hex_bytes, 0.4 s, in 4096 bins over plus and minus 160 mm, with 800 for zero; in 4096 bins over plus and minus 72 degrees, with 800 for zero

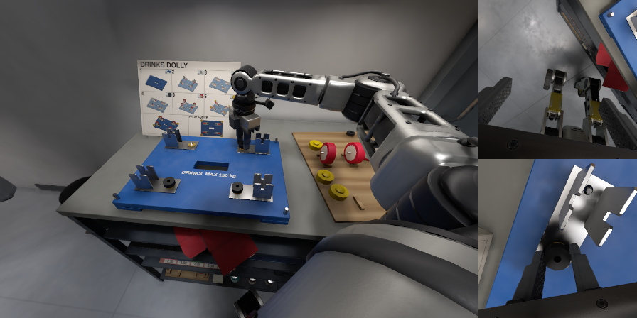R 15 335 456, 0 100 0, 53 0 -85, 31. L -327 149 80, 0 100 0, 83 0 56, 110. Base. Head -34 42. Camera 1257, 0 67 74, 100 0 0

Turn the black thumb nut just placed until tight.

7F980280480D804ABCA18800800800800800800000800800800800800
